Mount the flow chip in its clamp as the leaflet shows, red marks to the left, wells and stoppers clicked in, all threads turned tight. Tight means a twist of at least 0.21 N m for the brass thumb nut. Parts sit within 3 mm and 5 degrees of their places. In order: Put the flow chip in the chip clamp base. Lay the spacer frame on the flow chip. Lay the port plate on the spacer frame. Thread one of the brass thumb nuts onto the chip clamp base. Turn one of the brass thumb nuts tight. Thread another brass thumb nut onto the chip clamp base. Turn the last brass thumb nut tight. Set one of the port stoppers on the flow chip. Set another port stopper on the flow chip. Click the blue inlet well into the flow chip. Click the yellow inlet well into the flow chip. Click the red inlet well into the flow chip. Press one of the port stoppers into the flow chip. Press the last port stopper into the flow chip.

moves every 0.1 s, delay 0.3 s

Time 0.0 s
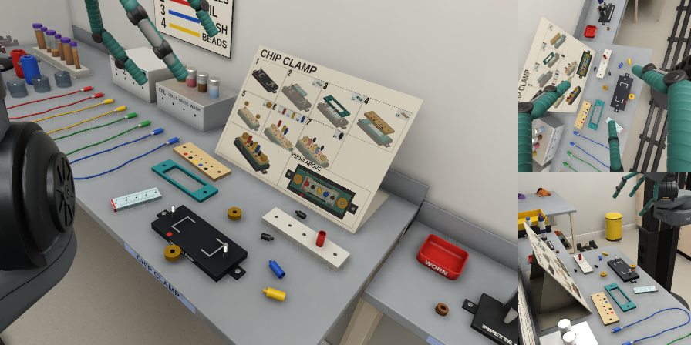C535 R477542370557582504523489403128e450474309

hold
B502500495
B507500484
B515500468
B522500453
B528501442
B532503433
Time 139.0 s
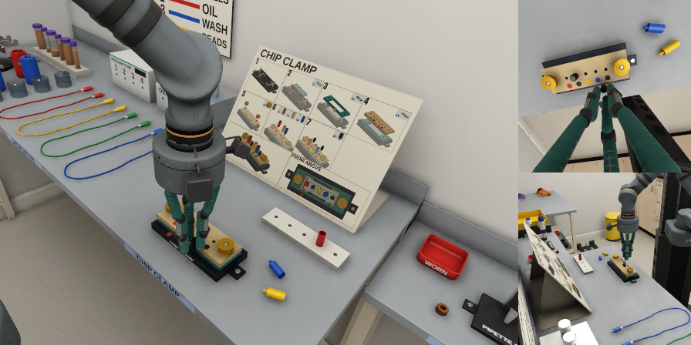C535 R482613353500600500598500481015e438504335

hold
R500494500500492500500
R500487500500482500500
R501488500500468500500
R502493501500457500500
R502495502500451500500
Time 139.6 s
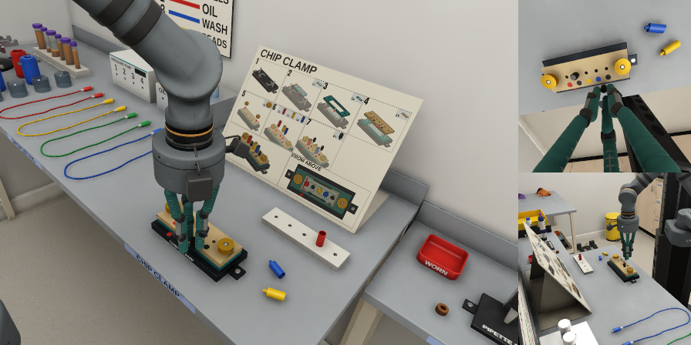C535 R482611354500600500599500490015e437503334

R502496503500450500500
R503497502500450500500
R504497503501450500500
R504497504501450501500
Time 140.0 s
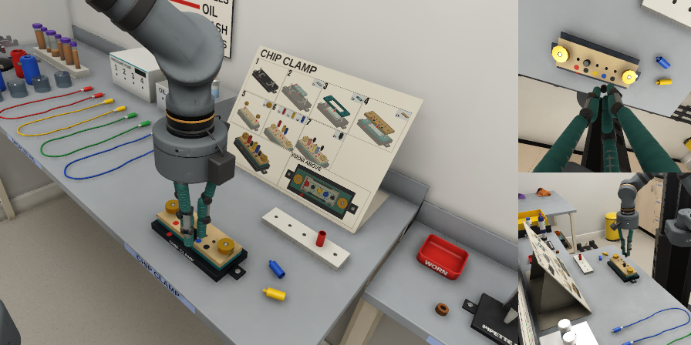C535 R483607354500600500581500559015e437501335

R504497504500450500500
R504498504500450500500
R503499504500450500500
R504500503500451500500e502503502
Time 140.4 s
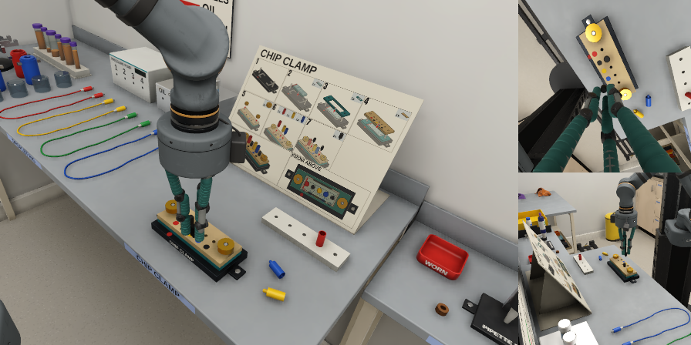C535 R485606356500600500528500596015e438501335

R504499503501450500500
R504499504501450500500
R504500504500450500500
R504501504500449500500
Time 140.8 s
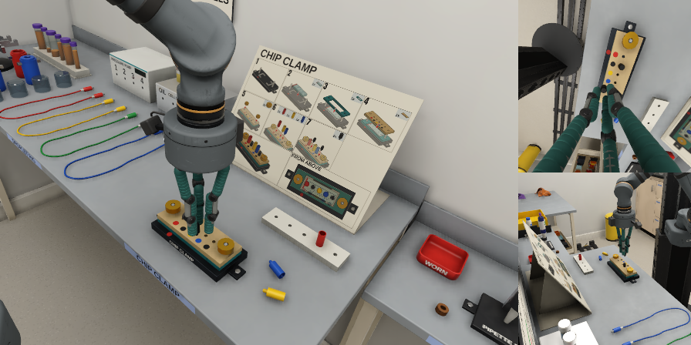C535 R486606357500600500455500590015e439502336

R504500504500450500500
R504500504500450500500
R504501504500450500500
R504502504501450500500
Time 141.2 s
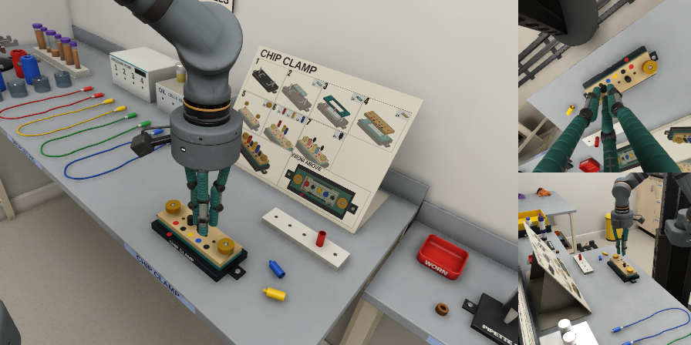C535 R488606359500600500406500535015e441502338

R504503503501451500500
R503503503500450500500
R503504502500452500500
R502506502500461500500
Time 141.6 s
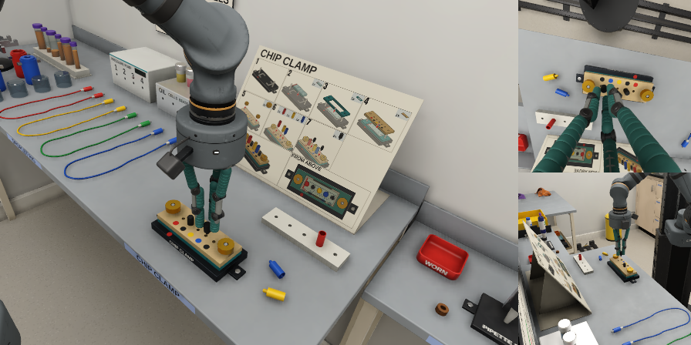C535 R490606361500600500411500454015e444502339

R501507501500472500500
R500505500500485500500
hold
R500500500500499500500
